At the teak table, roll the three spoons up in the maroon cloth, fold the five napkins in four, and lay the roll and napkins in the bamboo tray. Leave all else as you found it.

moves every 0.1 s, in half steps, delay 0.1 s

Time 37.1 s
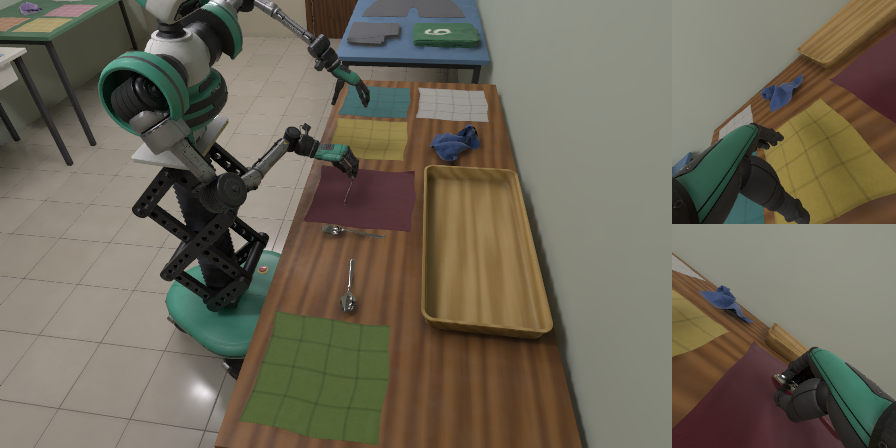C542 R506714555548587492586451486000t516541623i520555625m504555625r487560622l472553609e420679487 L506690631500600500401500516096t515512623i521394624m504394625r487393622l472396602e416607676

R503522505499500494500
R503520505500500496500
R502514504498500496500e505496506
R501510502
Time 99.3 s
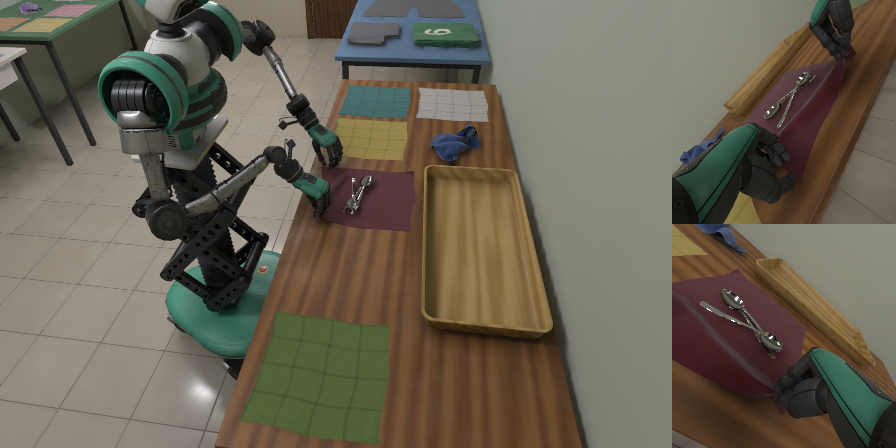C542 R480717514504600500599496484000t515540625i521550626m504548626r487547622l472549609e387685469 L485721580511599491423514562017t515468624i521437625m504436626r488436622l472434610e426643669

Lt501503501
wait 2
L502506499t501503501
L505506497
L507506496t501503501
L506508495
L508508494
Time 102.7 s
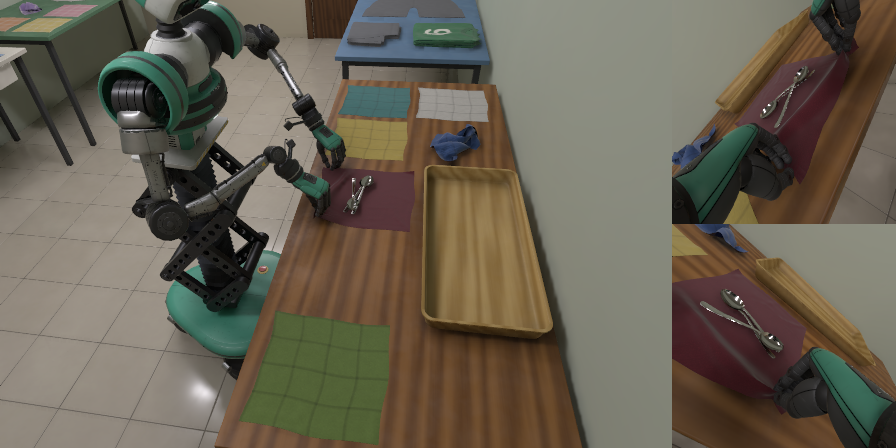C542 R480717514504600499599496484000t515540625i521550626m504548626r487547622l472549609e387685469 L488722579504600497423505563001t516458621i521442624m504441624r488442622l472440609e429646666

Lt501494498
Lt501495498i500505499m500502500
L501500497t499512505i501496502m500497502r500498500l500498500
Lt499509504m500498502r500500499l501500500
Lt500501501i501500500m500500501r500502500l500502500
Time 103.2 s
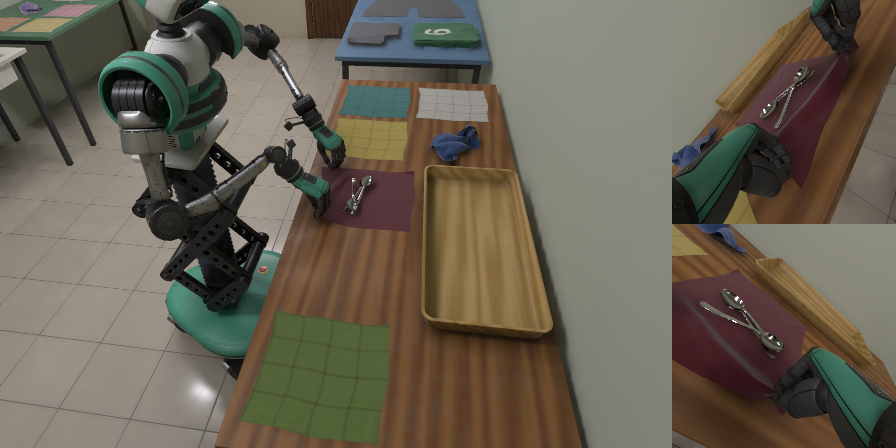C542 R480717514504600500599496484000t515540625i521550626m504548626r487547622l472549609e387685469 L488722578505600497423506563000t516454620i521443624m504444624r488443622l472441609e430646666

Lt500507502i500500501m500498501r500498500l500499500
Lt500505502m500499501r500499500l500499500
Lt500503501i500498500m500500501r500502500l500502500
L501502502t501495499i500502499m500502499r500504500l500504500
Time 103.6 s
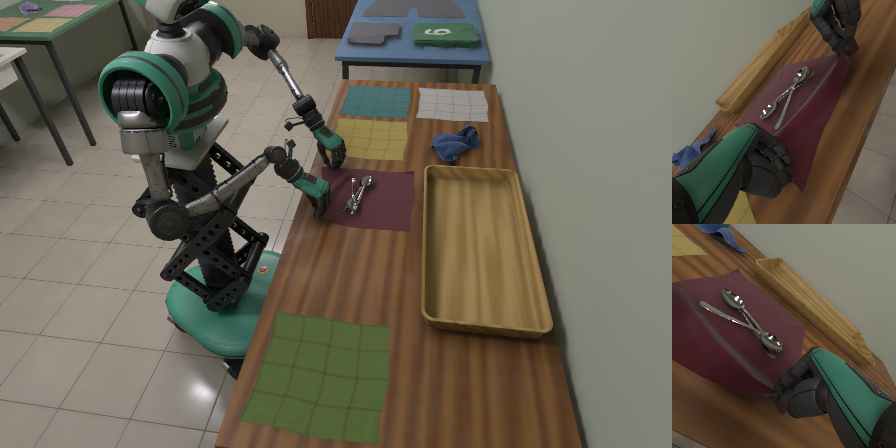C542 R480717514504600500599496484000t515540625i521550626m504548626r487547622l472549609e387685469 L488722578505600497423506563003t515460623i521442625m504443625r488442622l472440609e430646666

Lt501490497i500505498m500504498r500504500
L500502500t501491498i499504499m500503499
Lt500495498
Lt500499500r500501500l500501500
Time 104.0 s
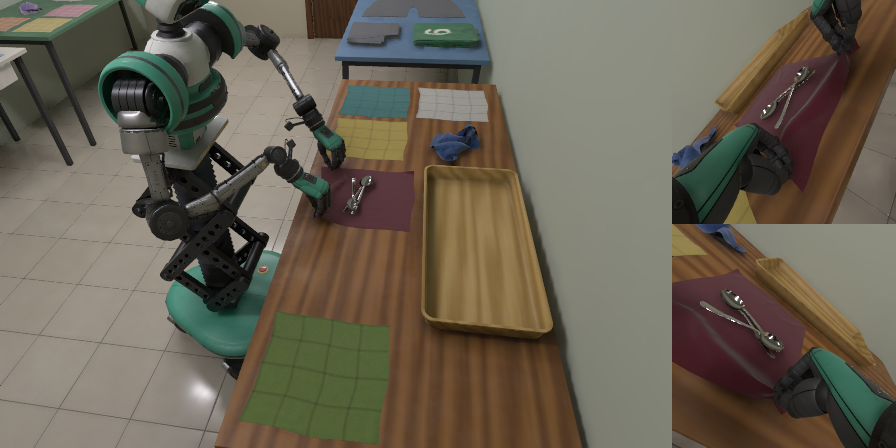C542 R480717514503600500599496484000t515540625i521550626m504548626r487547622l472549609e387685469 L488722578505600497423506563000t516454622i521444624m504446624r488446622l472444609e430646666

Lt500498499
Lt501496499i500503499m500501500r500501500l500501500
L502500499t501493497i500505498m500502499
Lt502488495i500507498m500503499e508496498
L502500499t502488494i500508497r500501500l500501500
L502500499m500503499
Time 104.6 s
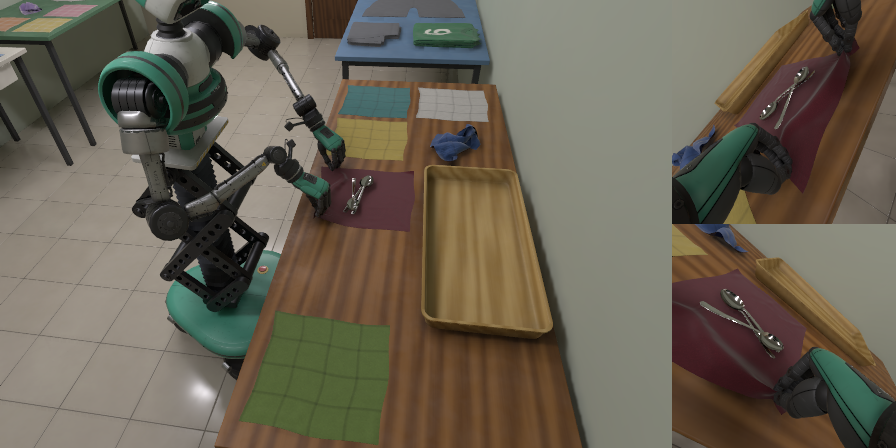C542 R480717514504600500599496484000t515540625i521550626m504548626r487547622l472549609e387685469 L488722578505600497423506563000t515453621i521444624m504447624r488447622l472445609e430646666

Lt502489495
hold
Lt500508503i500498501m500500501r500502500l501503500
Lt500505503i500501501m500502501r500505500l501505500
Lm500503501
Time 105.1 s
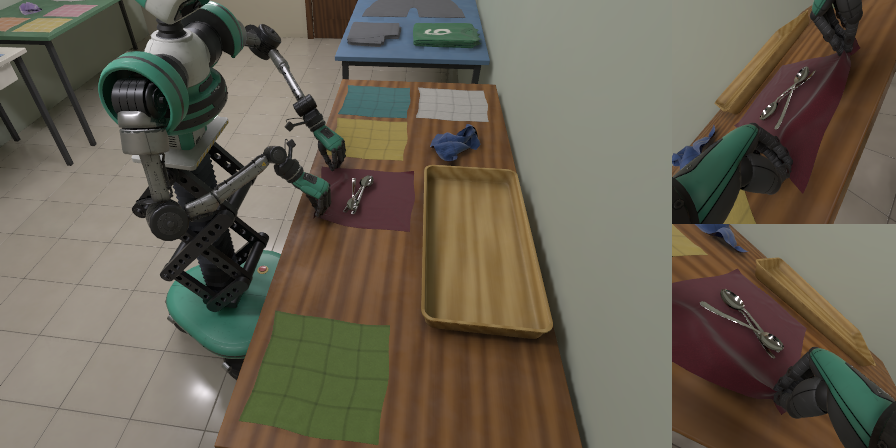C542 R480717514504600500599496484000t515540625i521550626m504548626r487547622l472549609e387685468 L489722578505600497423506563000t515453621i521444624m504448624r488448622l472447610e431646666

Lt500500502i500503501m500504501
Lt500499501i500504500m500504500
Lt500497501i500505500m500504500
Lt500496500i500507499
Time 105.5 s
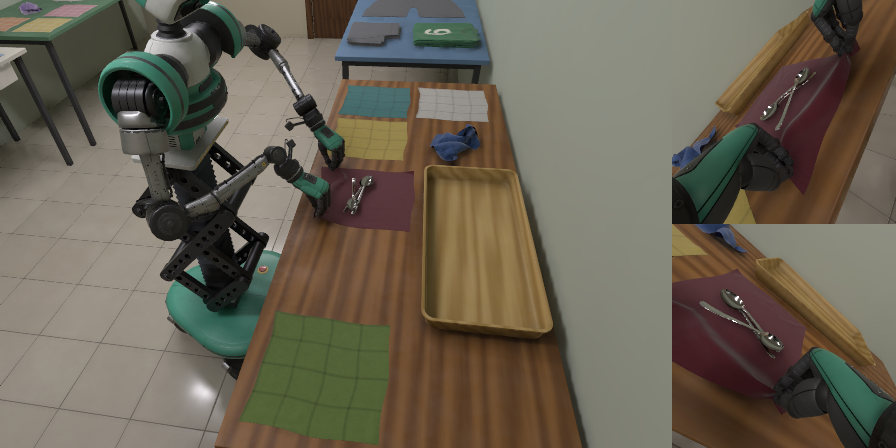C542 R480717514504600500599496484000t515540625i521550626m504548626r487547622l472549609e387685468 L489722577505600497423506563000t515456624i521445626m504450626r488453622l473451609e431646666

Li500507498
Lt500494498i499507498m501503499
L499506503501500502500t501485495i498511496m501505497
Lt502477491i498515494m501507496
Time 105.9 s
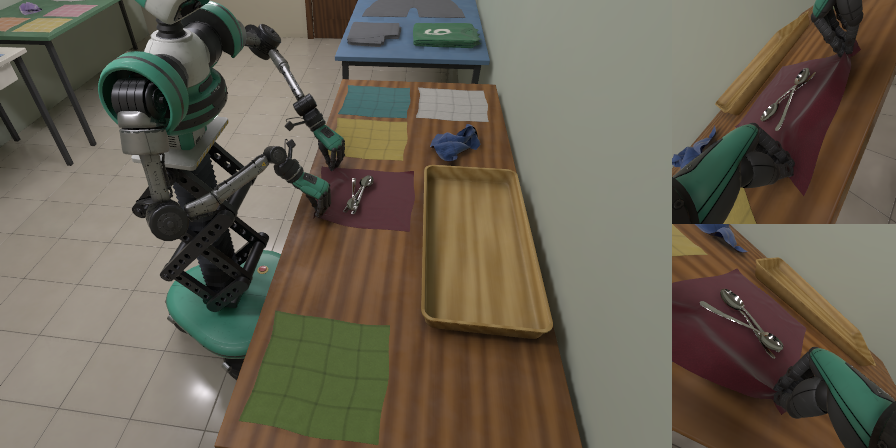C542 R480717514504600500599496484000t515540625i521550626m504548626r487547622l472549609e387685468 L489722577505600497423506563000t515456625i522447626m504452626r488453622l473451609e431646666

Lt503476490i498516494
Lm500506497
hold
Lm501506497
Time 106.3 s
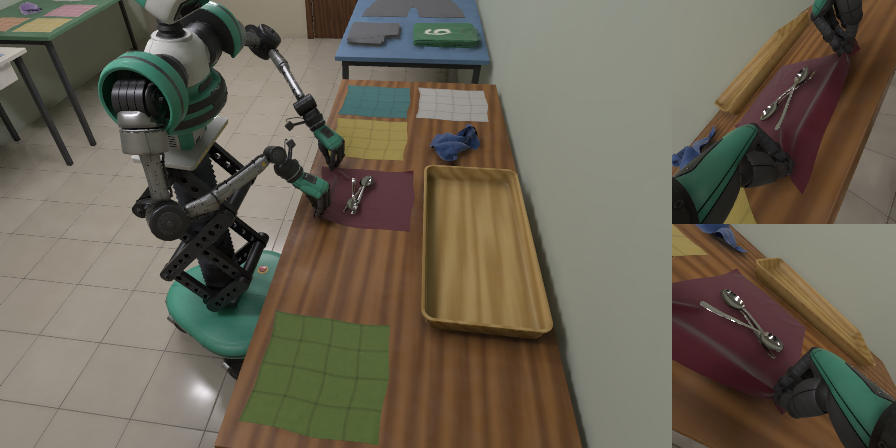C542 R480717514504600500599496484000t515540625i521550626m504548626r487547622l472549609e387685468 L489722578504600497423505563000t515453625i521447626m504453625r488453622l473451609e431646666

hold
hold
L501500502
L500494500500498500500
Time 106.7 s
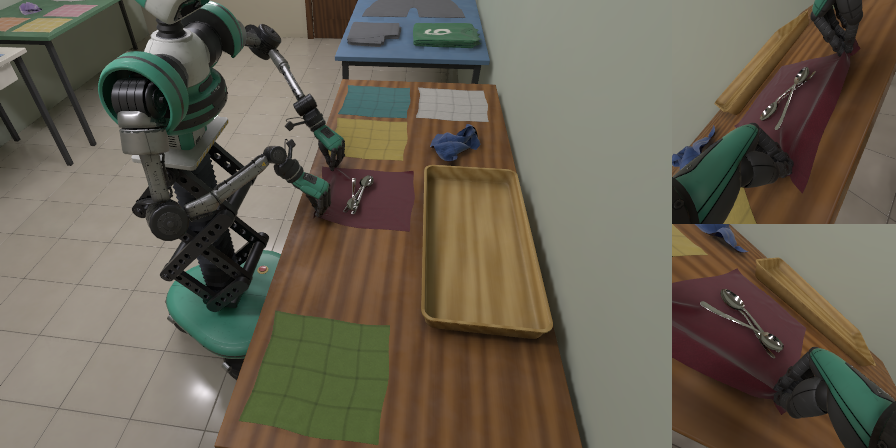C542 R480717514504600500599496484000t515540625i521550626m504548626r487547622l472549609e387685468 L489722578504600497423505563000t514453624i520446626m505454625r488453622l473451609e431646666

L502488499500496500500
L502484499500494500500
L501486497500492500500t502481492i500515494m500503498r500499500l499499500
L501490497500490500500t501491496i500509497m500500499r500497500l499496500
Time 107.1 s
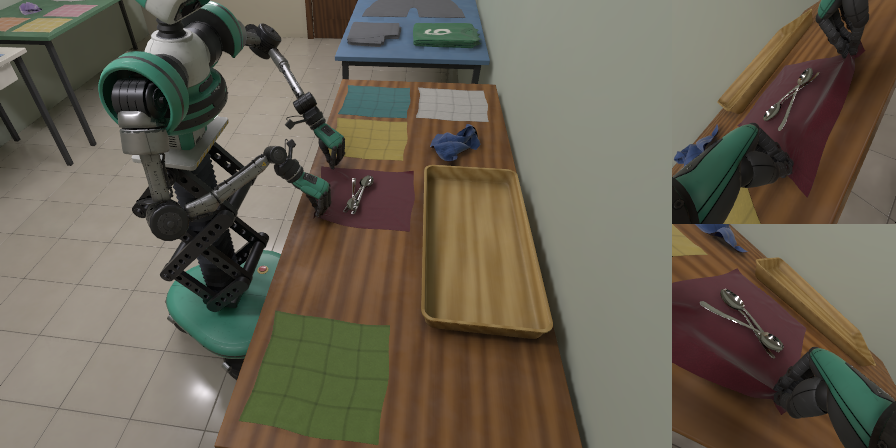C542 R480717514504600500599496484000t515540625i521550626m504548626r487547622l472549609e387685468 L489720578504600497421505561000t515453625i520446627m505454625r488453622l473451609e431645666

L503496496500488500500t500503499i500502498m500494500r500494500l499495500
L503498496500486500500t500511500i499497499m500490501r500491501l500493500
L503498496500484500500t500506500i499501499m500494501r500496500l500496500
L501498497500482500500t500507500i500498499m500493501r500496500l501495500
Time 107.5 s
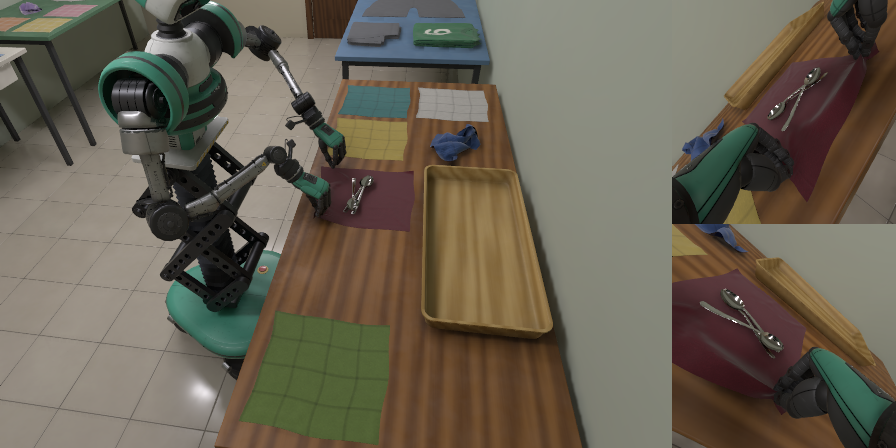C542 R480717514503600500599496484000t515540625i521550626m504548626r487547622l472549609e387685468 L489719577504600497416505554000t515458624i521445626m504448625r488446622l472445609e431647665

L500498496500482500500t500505500i500497500m500495500r500496500l500495500
L500498496500480500500t500507500i500493500m500493500r500493500
L503498496502478499500i500495500r500495500l500495500
L502500495502478499500t500506500i500494500m500495500r500495500l500495500
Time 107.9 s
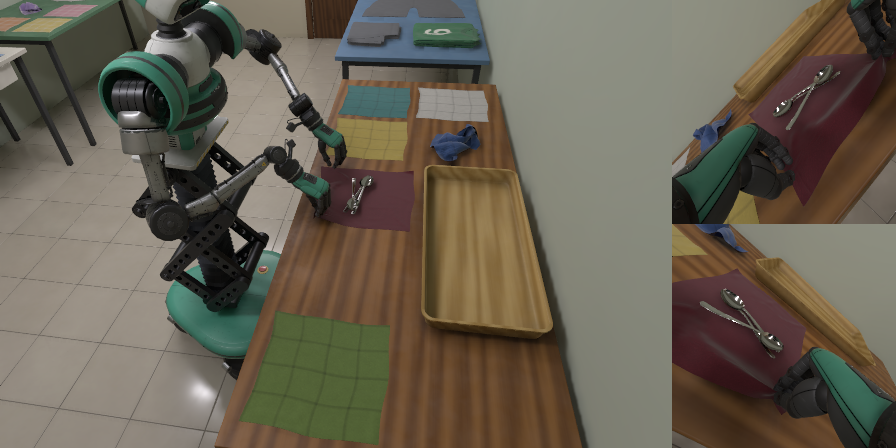C542 R480717514504600500599496484000t515540625i521550626m504548626r487547622l472549609e387685468 L490718576505600498409505542010t515465624i521441625m504441625r488440622l472440609e431650664

L500500496500480500500t500505500i500496500m500496500r500496500l500494500
L500498496500480500500t500506500i500494500m500495500r500494500l500494500
L501498497500480500500m500495500r500495500l500495500
L501500497500482500500t500505500i500495500m500495500r500495500l500495500
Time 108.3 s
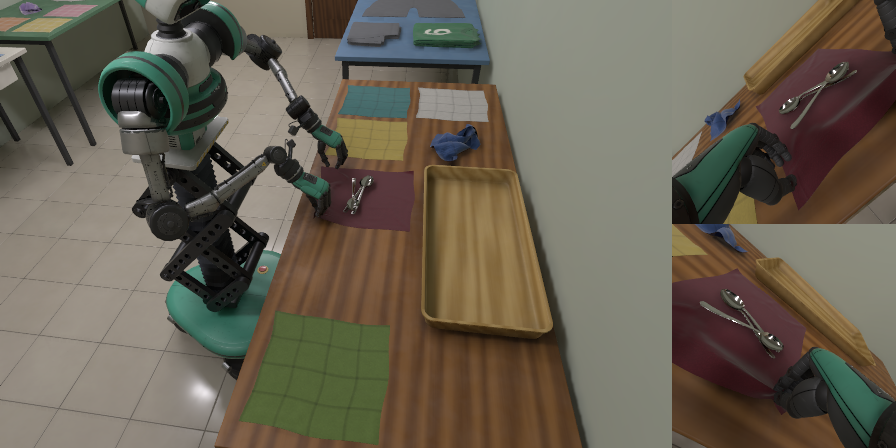C542 R480717514504600500599496484000t515540625i521550626m504548626r487547622l472549609e387685468 L490718575505600499404505528022t515472624i521435625m504435625r488435622l472433609e431654661

L501500497500486500500t500504500i500496500m500495500r500496500l500495500
L501500497500488500500t500505500i500495500m500495500r500495500l500496500
L501500497500490500500t500505500i500495500m500495500r500495500l500495500
L500500500502492499500t500509500i500491500m500491500r500491500l500491500
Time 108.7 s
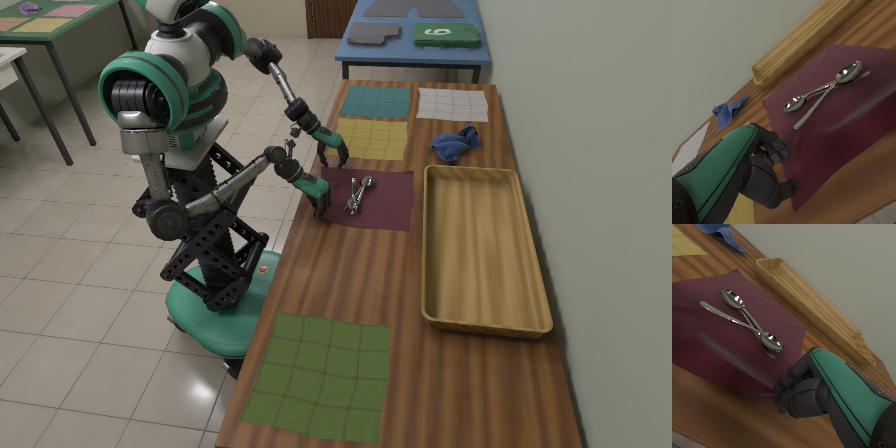C542 R480717514504600500599496484000t515540625i521550626m504548626r487547622l472549609e387685468 L490718575505600499402505518033t515477624i521429625m504429625r487429622l472427609e431657659

Lt500508500i500492500r500492500
hold
hold
hold
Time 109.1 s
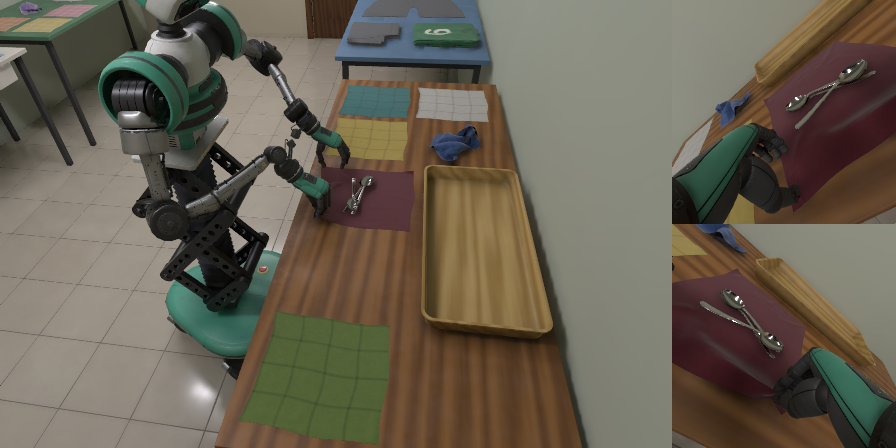C542 R480717514504600500599496484000t515540625i521550626m504548626r487547622l472549609e387685468 L490718575506600500401506516049t515485624i521421625m504421625r487420622l472419609e431658658

L500502500
hold
L500506500
L500510500
L500512500
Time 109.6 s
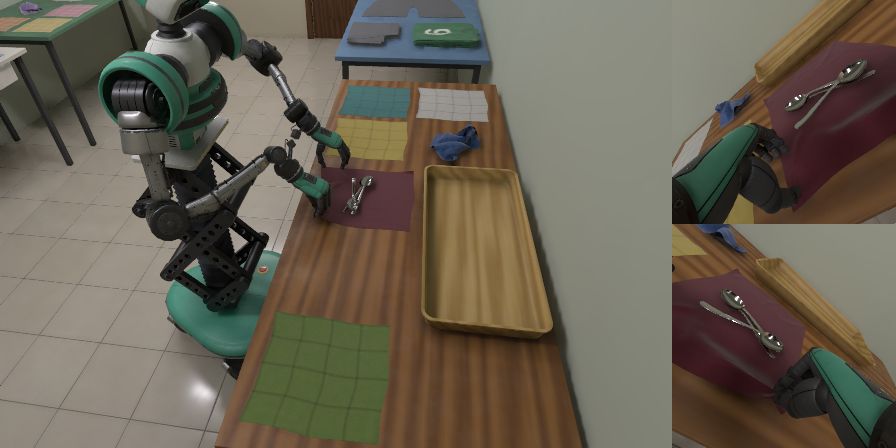C542 R480717514504600500599496484000t515540625i521550626m504548626r487547622l472549609e387685468 L490719575506600500401506516050t515485624i521421625m504421625r487420622l472419609e431658658

L500512500
L499510498
L499508498
hold
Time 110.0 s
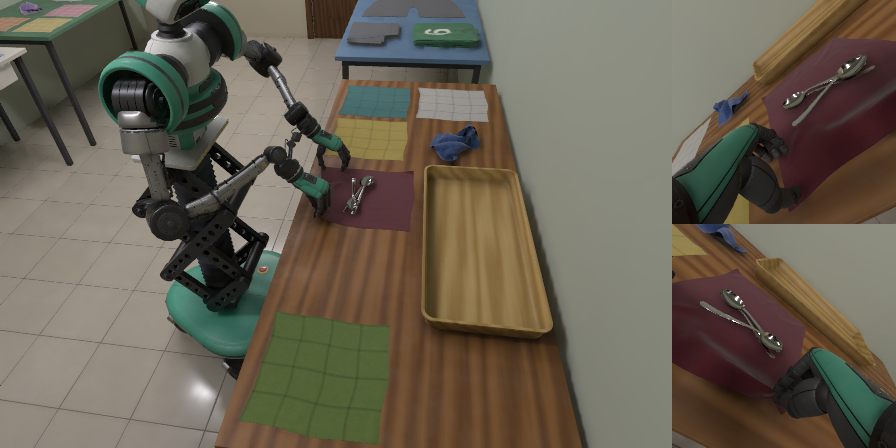C542 R480717514504600500599496484000t515540625i521550626m504548626r487547622l472549609e387685468 L490721575506600500401506516050t515485624i521421625m504421625r487420622l472419609e431659658

L498506501t501501501
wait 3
L500506500t501500500r500503500l500502500
L503506501t501495500i500503500m500502500r500506500l500505500
Lt502488498i500506499m500503499
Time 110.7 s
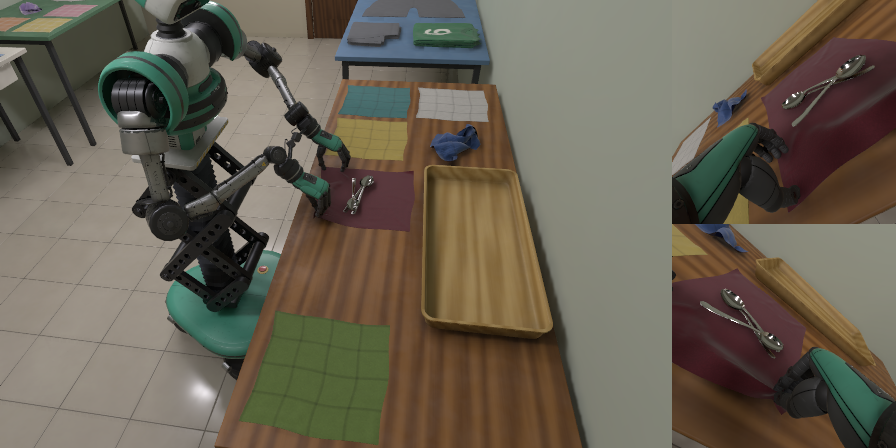C542 R480717514504600500599496484000t515540625i521550626m504548626r487547622l472549609e387685468 L490721575505600500401505516049t514485624i521421625m504421625r487421622l472420609e431659657

L503506501t502486498i500507499m500504499l500504500
L504506500499500498500t502481496i499509499m500506499r500503500l500503500
Lt501488498i499507500m500505500r500504500l500504500
Lt499508502i500499501m500502501r500501500l501500500
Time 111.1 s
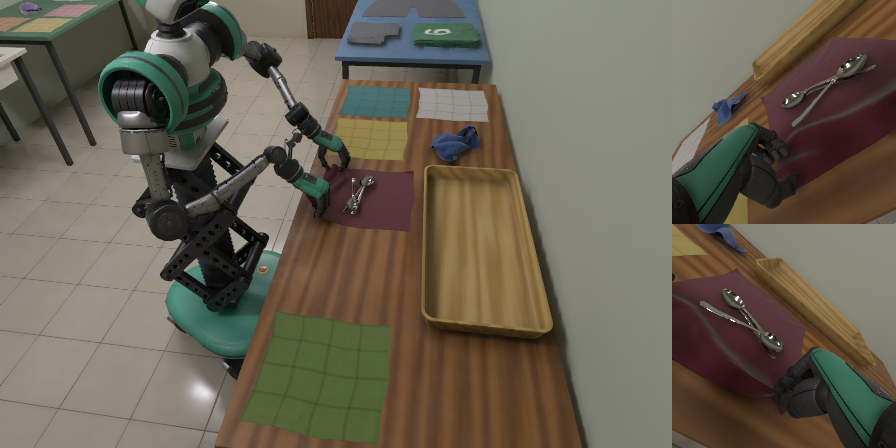C542 R480717514504600500599496484000t515540625i521550626m504548626r487547622l472549609e387685468 L491722575505600500401505516026t516469622i521430624m504426624r487427622l472425609e431659657

L502500499499500498500t499512503i501498501l501500500
L502500499t499507502i501499500r500503500l500503500
L503502501t500498500i500503499m500501499r500505500l500505500
Lt501491498i499506499m500503499
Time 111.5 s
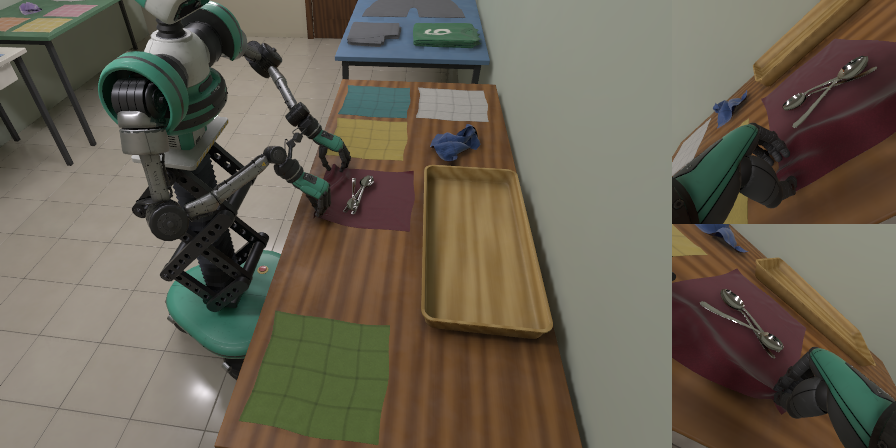C542 R480717514504600500599496484000t515540625i521550626m504548626r487547622l472549609e387685468 L492722575506600499402506516030t515473623i521430625m504427625r487429622l472427609e431659657

L503504501t500502501i500502501m500504500r500501500l500501500
Lt500501501i500499501m500501501r500501500l500502500
L502500499501500497500t499507502i500498501m500500501r500499500l500499500
L502502499t500502501i500502500m499500500r500502500l500502500
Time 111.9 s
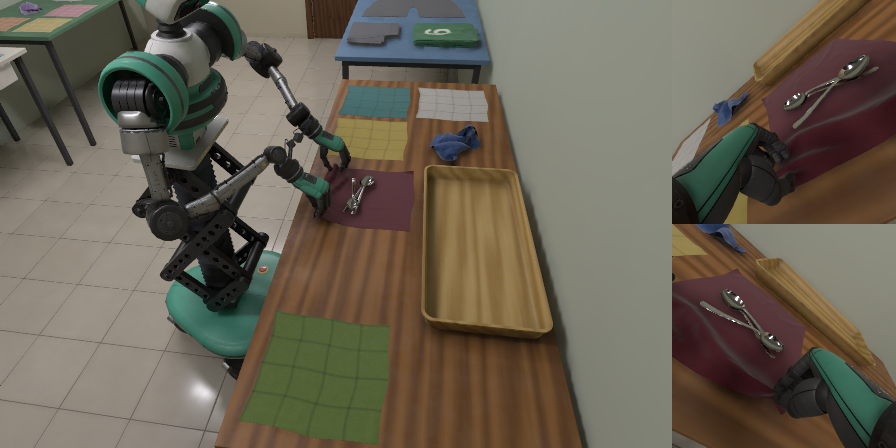C542 R480717514504600500599496484000t515540625i521550626m504548626r487547622l472549609e387685468 L492722575506600499402506516023t515469623i521432625m504430625r487432622l472431609e431659657

Lt500497499i500505499m500502499r500504500l500504500
Lt500506501i501500500m500502500r500499500l500499500
Li500498500
Lt500509502
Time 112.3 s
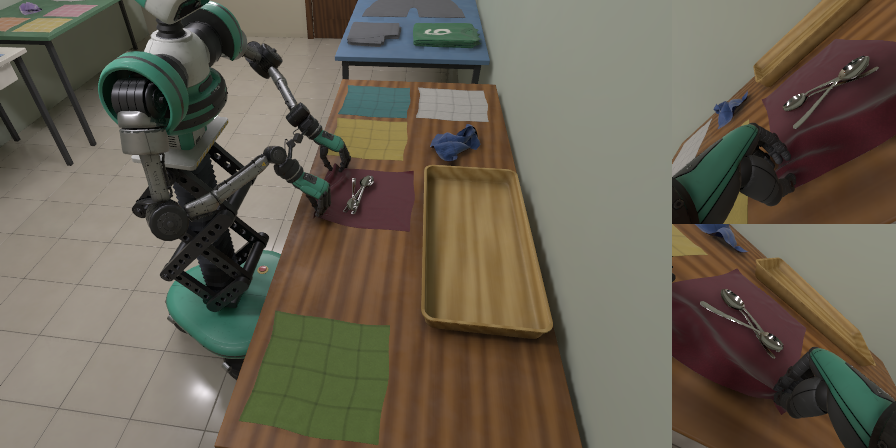C542 R480717514504600500599496484000t515540625i521550626m504548626r487547622l472549609e387685468 L492722574507600499402507516022t515470623i521434625m504432625r487434622l472432609e431660657

Lt500503501i500501500r500503500l500502500
Lt500497500i500504499m500501499r500506500l500506500
Lt501491498i500507499m500503499
L501504502t502484496i499509498m500505499
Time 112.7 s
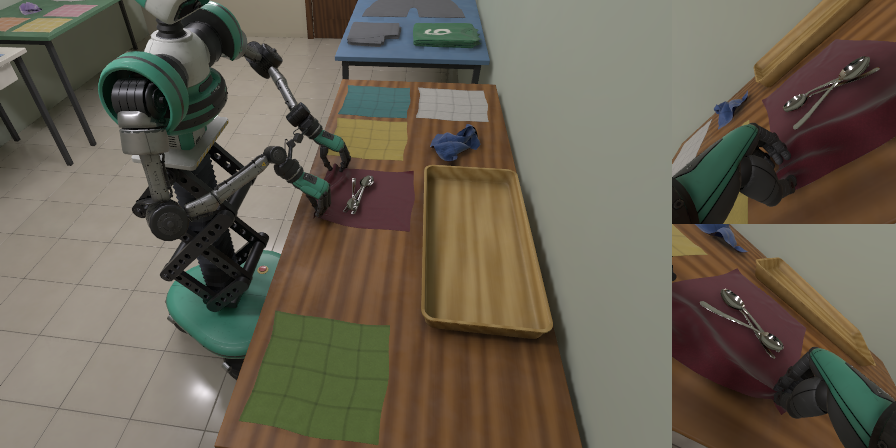C542 R480717514504600500599496484000t515540625i521550626m504548626r487547622l472549609e387685468 L492722574507600499402507516022t515470623i521435625m504432625r487436622l472434610e431660657

L503504501499500498500t500503501i500499501m500501501r500499500l500500499
Lt499507502i500497501m500499501r500501500l500501500
Lt499501501i500501500m500501500r500503500l500503500
L500502500t501490497i500508498m500504499
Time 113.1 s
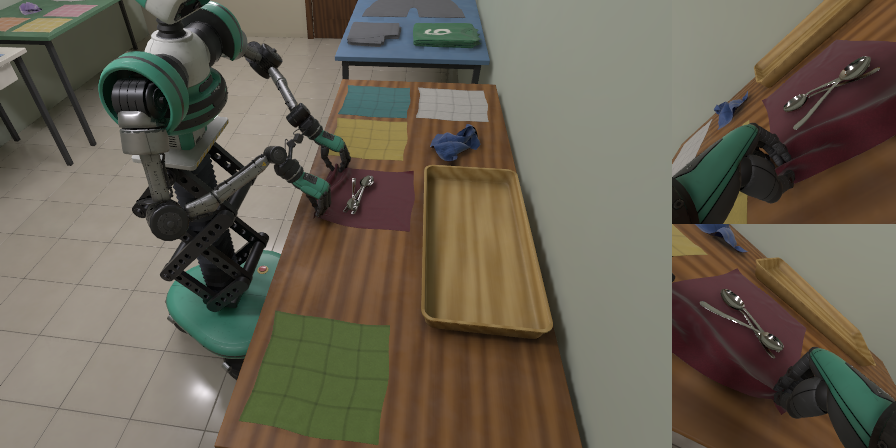C542 R480717514504600500599496484000t515540625i521550626m504548626r487547622l472549609e387685468 L493722574508600499402508516015t515465623i521436625m504434625r487437622l472436609e431660657

L501502502499500498500t502484495i500511497m500506498
L503502501r500502500l500502500
Lt501491497i500506498m500504499r500502500l500502500
L500500500501500497500r500502500
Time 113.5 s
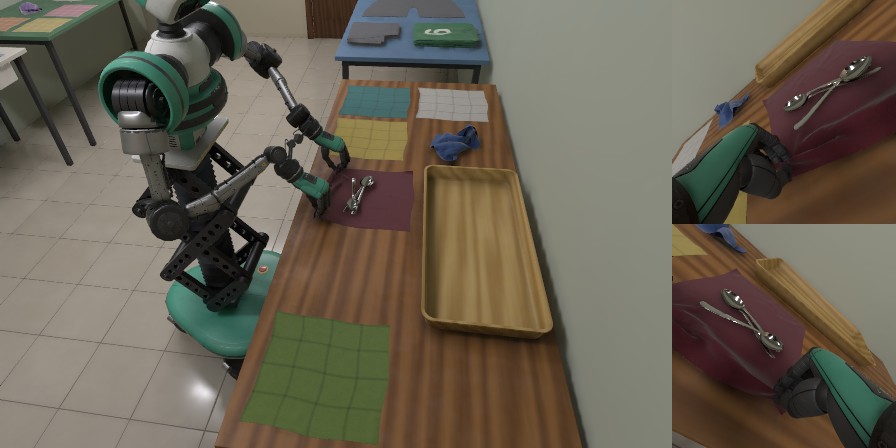C542 R480717514503600500599496484000t515540625i521550626m504548626r487547622l472549609e387685468 L493722575509600498402509516000t516456620i521443624m504440624r487441622l472439609e431660657

L500500500t501492497i499507498r500502500l500502500
Lt501491497i499508498m500502500r500502500
L502500499r500502500l500502500
Li499509497m500503499r500502500
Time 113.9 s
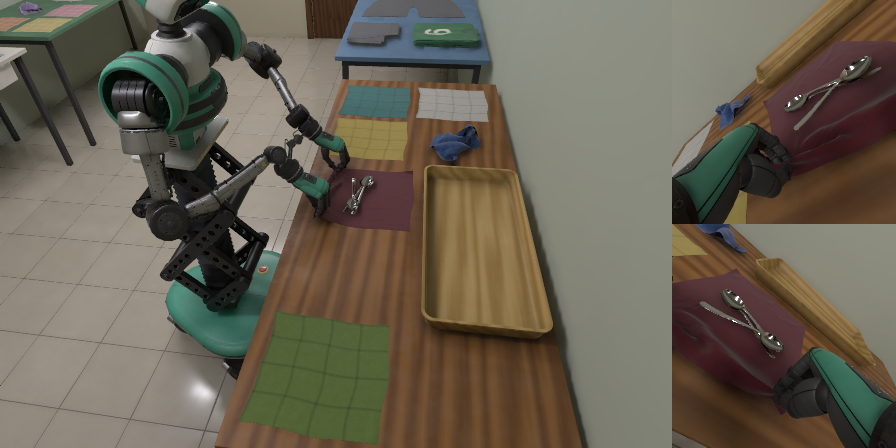C542 R480717514504600500599496484000t515540625i521550626m504548626r487547622l472549609e387685468 L493722574510599499402510516000t516455621i521442625m504442624r487443622l472442609e431660657

Lt501490496i499510497m500503499r500502500l500502500
Lr500502500
L500500500499500498500t501489496
Li500511496m500502499l501501500
Lr500501500
Lt502488495m500503500l500501500
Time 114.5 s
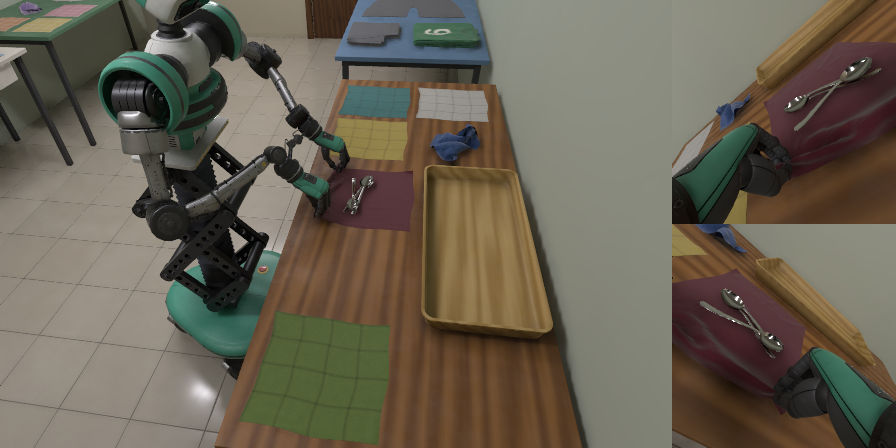C542 R480717514504600500599496484000t515540625i521550626m504548626r487547622l472549609e387685468 L493722574511599498402511516000t516455621i521442625m504443623r487446622l472444609e431660657

Lr500501500l500501500
Li499512496l500501500
Lr500501500l500501500
Lm500503499l500501500
Lt502487495i499512496r500501500l500501500
hold
R502498499 L501498502501500502500m501503499r500501500l500501500
R504496500 L503494501502500504500i498513495
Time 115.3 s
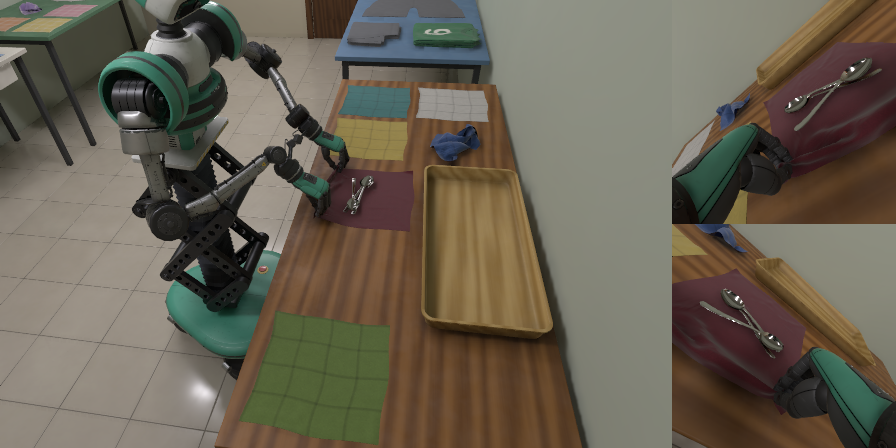C542 R480717514504600500599496484000t515540625i521550626m504548626r487547622l472549609e387685468 L493722574511599498402511516000t516455622i522443626m504444624r487448622l472446609e431660657

R506494499501500502500 L504488500501500506500t502487494m501504498r500501500l500501500
R506492499 L504480498501500506500
R506492499499500503500 L504476500501500506500
R506490499499500503500 L506474499502500508500
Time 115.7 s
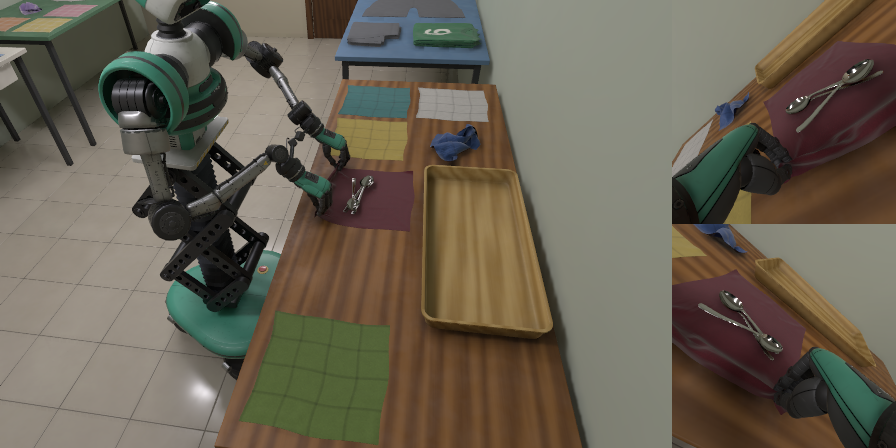C542 R482716514503600500599497484000t515540625i521550626m504548626r487547622l472549609e388685469 L494719574507600499402507516000t515455622i521443626m504444624r487449622l472447609e432659657

R508490498 L505476497500500509500e517488498
R508492498502500504500 L504476498502500508500
R506494499 L502482499501500506500
L503488501
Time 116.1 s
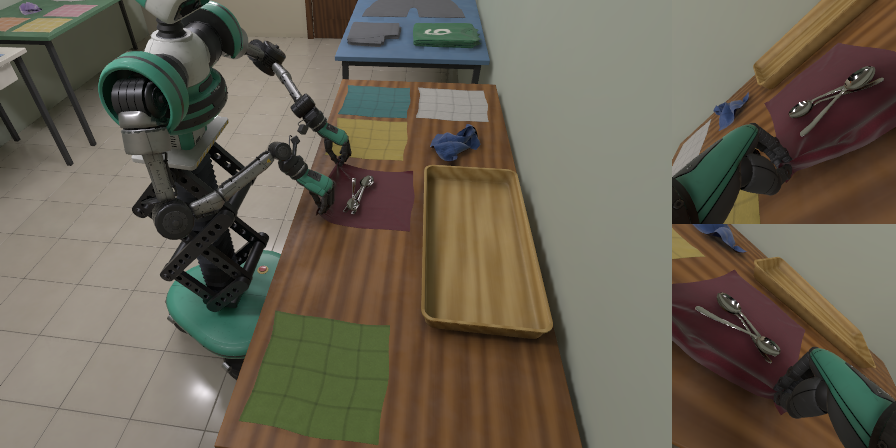C542 R483714514500600500599500484000t515540625i521550626m504548626r487547622l472549609e390685469 L495715574501600500401501516000t515455622i521443626m504444624r487449622l472447609e435657657

R503496501 L502494499
hold
hold
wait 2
R504494498499500503500 L504496500500500504500
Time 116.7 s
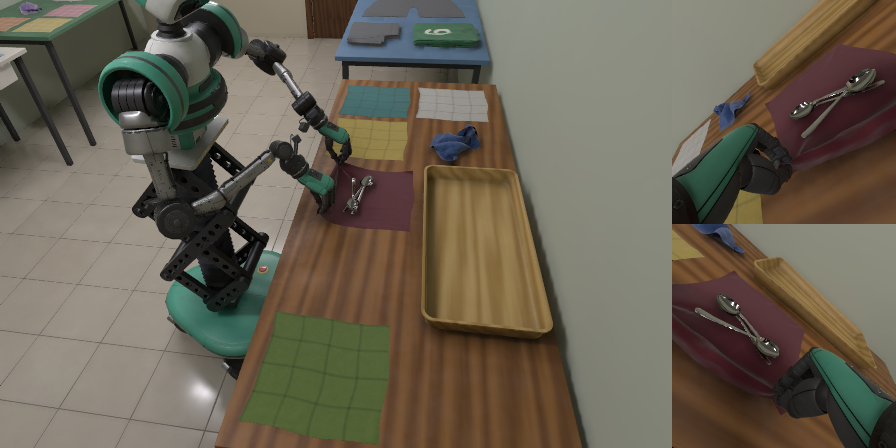C542 R483714514500600500599500484000t515540625i521550626m504548626r487547622l472549609e391685470 L495714574500600500401500516000t515455622i521443626m504444624r487449622l472447609e435657657

R510488497501500506500 L511490499501500506500
R521480496502500512500 L519484497502500512500
R527474495502500517500 L525480496504500516500
R533470494503500519500 L533476494503500519500
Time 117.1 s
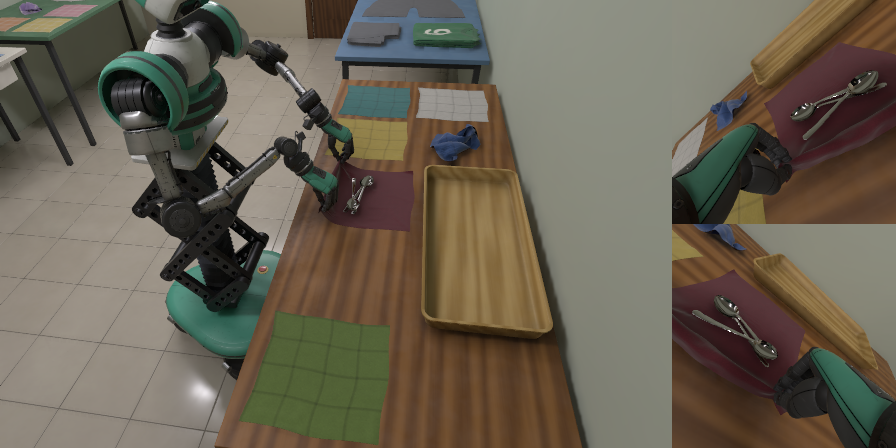C542 R486711513494600501599506484000t515540625i521550626m504548626r487547622l472549609e395685471 L497712574494600501402494516000t515455622i521443626m504444624r487449622l472447609e437657655

R536470495504500521500 L536476495504500521500
R537476494503500523500 L534480496505500522500
R536482495502500521500 L533484494504500521500
R535492493503500519500 L531494495504500521500
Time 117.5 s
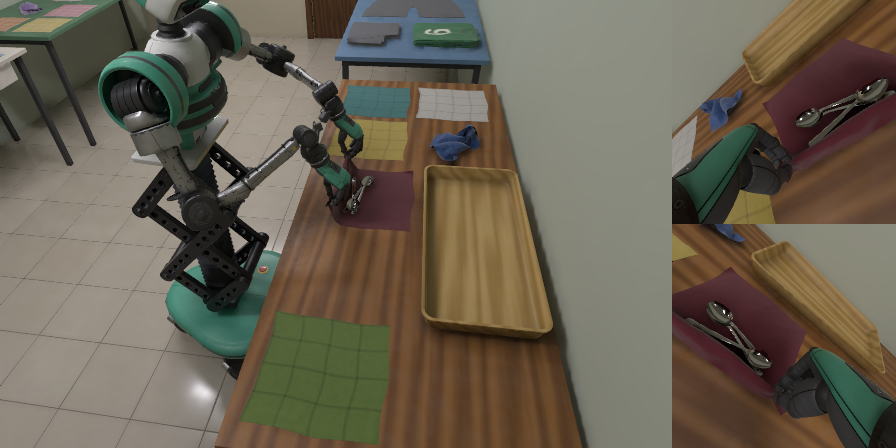C542 R492706512479598503597521485000t515540624i521551626m504548626r487547622l472549609e407683475 L503707573480598504403480516000t515455622i521443626m504444624r487449622l472447609e444657650

R533498494503500519500 L531498495503500519500
R534502496503500519500e551472503 L531502495503498519500
R534502496503500519500e554464492 L533502494503498519500
R535504493503500519500e553460488 L533504494503500519500
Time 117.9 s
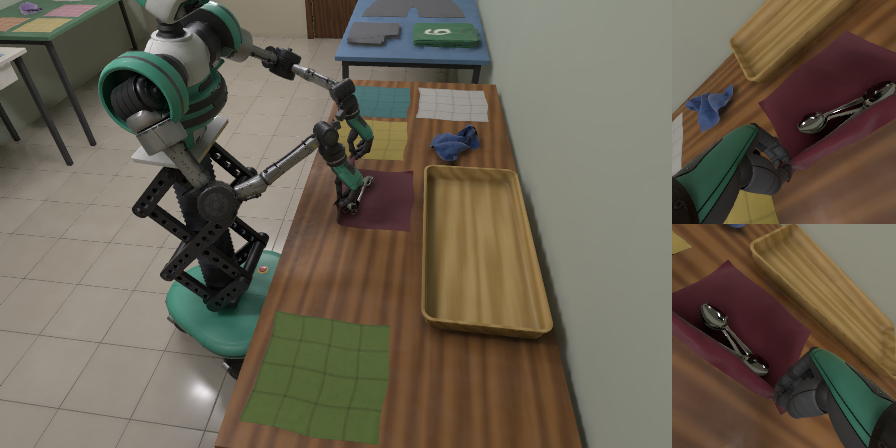C542 R499706511467594505593534485000t515540624i521551626m504548626r487547622l472549609e418678478 L509707572467594506407466515000t515455622i521443626m504444624r487449622l472447609e450657643

R535506493503500519500e550462492 L530504493502500517500
R533506494502500517500e546462498 L529504494504500516500
R529506496504500516500e543466505 L527506495504500516500
R527510495504500516500e540466511 L525508496503500519500
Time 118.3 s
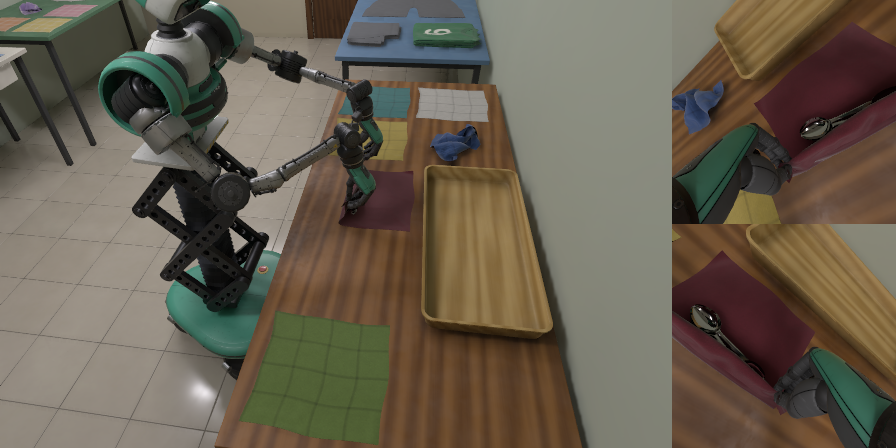C542 R505707510454589507588546486000t515540624i521551626m504548626r487547622l472549609e429670476 L515708571455589508412454514000t515455622i521443626m504444624r487449622l472447609e456657635

R524514494503500519500e539464514 L523512497503500519500
R525518496503500519500e542458516 L525514496503500519500
R525520496503500519500e543454518 L525518496503500519500
R524522494502500517500 L522518495503500519500
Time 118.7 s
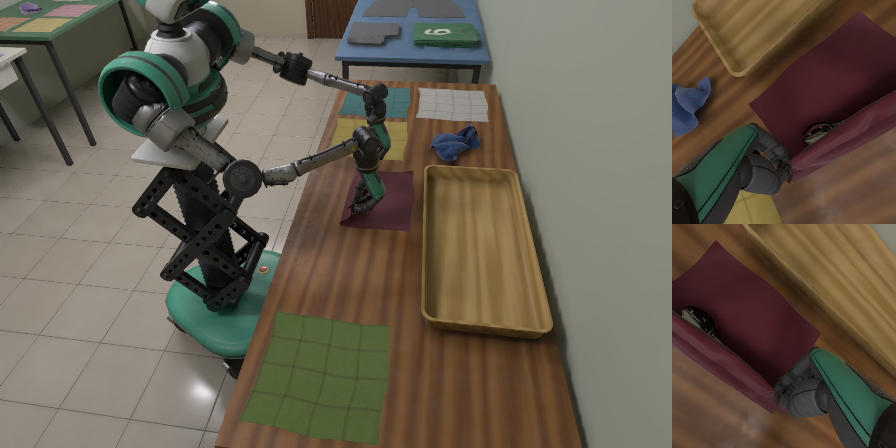C542 R510710509443582509581558487000t515541624i521551626m504548626r487547622l472549609e437663479 L519710570443582509419443513000t515455622i521443626m504444624r487449622l472447609e461655625

R520520494502502517500 L516518496504500516500
R512516498502502512500 L512514498502500512500
R508510498501500506500 L509508500502500508500
R504506498
